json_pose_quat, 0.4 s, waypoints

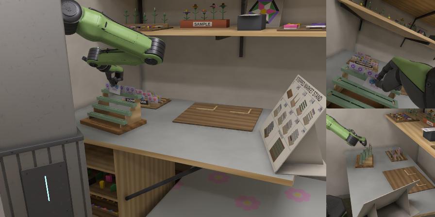R 356 -415 210, 30 -12 -95, 35 -91 23, 0, tips 21 45 123, 22 58 126, 5 34 78, -9 33 67. Base. Camera -1128 58 559, 86 -42 -30, -45 -89 -3
{"arm": {"position": [0.356, -0.415, 0.210], "rotation": [0.090, 0.967, 0.195, 0.139], "gripper": 0.000, "thumb": [0.021, 0.045, 0.123], "index": [0.022, 0.058, 0.126], "middle": [0.005, 0.034, 0.078], "ring": [-0.009, 0.033, 0.067]}, "base": [0.000, 0.000, 0.000]}

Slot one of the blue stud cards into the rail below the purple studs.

{"arm": {"position": [0.319, -0.449, 0.183], "rotation": [0.121, 0.974, 0.188, 0.034], "thumb": [0.021, 0.047, 0.122], "index": [0.021, 0.055, 0.126], "middle": [0.005, 0.033, 0.079]}, "base": [0.000, 0.000, 0.001]}
